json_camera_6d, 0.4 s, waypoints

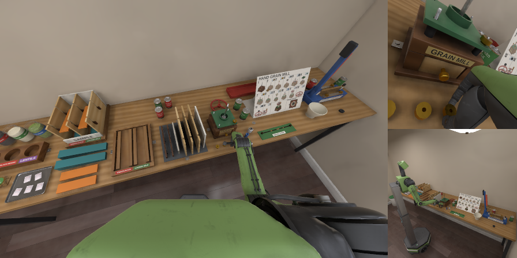R 255 92 871, 0 53 85, 25 -82 52, 10, tips 16 28 124, 16 62 126, 7 44 68, -10 40 60. Base. Head 0 58. Camera 803, 0 -53 -85
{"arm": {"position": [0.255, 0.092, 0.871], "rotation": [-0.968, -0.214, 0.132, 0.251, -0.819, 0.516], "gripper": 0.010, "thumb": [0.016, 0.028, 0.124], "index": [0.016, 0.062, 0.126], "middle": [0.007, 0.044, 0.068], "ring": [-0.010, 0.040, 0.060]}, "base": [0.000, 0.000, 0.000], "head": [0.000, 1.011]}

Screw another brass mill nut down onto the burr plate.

{"arm": {"position": [0.254, 0.063, 0.826], "rotation": [-0.961, -0.233, 0.145, 0.275, -0.814, 0.511], "gripper": 0.000, "thumb": [0.016, 0.034, 0.123], "index": [0.017, 0.056, 0.124], "middle": [0.007, 0.044, 0.065], "ring": [-0.010, 0.041, 0.058]}, "base": [0.000, 0.000, 0.000], "head": [0.000, 1.011]}
